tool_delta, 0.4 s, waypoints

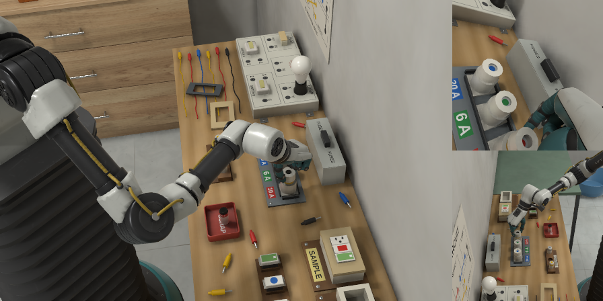R 85 1021 945, 0 100 0, 69 0 72, 17, tips 14 25 124, 15 69 126, 7 45 63, -10 43 55, -22 42 50. Base. Camera 1093, -5 70 71, 100 7 0

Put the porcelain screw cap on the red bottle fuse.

R500499501499499592485t501516496i503481495m500499500r500500500l500500500 B500500500
